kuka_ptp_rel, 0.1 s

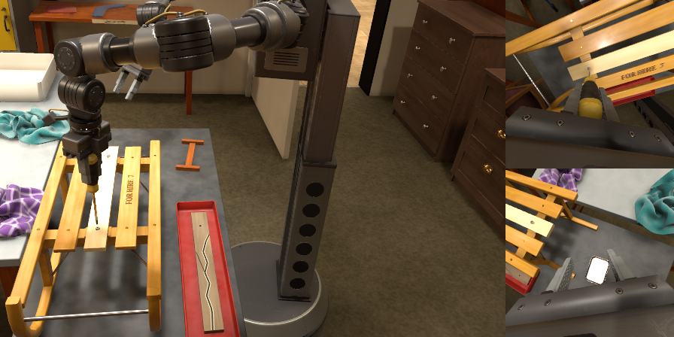R joints 83 26 -109 104 -36 -27 -70, 561 -61 1026, 40 41 -82, 72 -70 0, 62. L joints 103 60 -119 86 -73 8 -87, 501 525 1085, 0 0 -100, -39 -92 0, 29. Torso joints 915. Base. Camera 177 1481 1744, -4 -84 -54, -100 0 8

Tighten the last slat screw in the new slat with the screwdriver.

R: PTP_REL {A1 -0.05, A2 -0.03, A3 -0.01, A4 -0.12, A5 0.05, A6 0.05, A7 -0.07}
L: PTP_REL {A1 0.30, A2 -0.76, A3 0.81, A4 1.36, A5 -0.80, A6 0.02, A7 8.95}
L: GRIP(0.2)
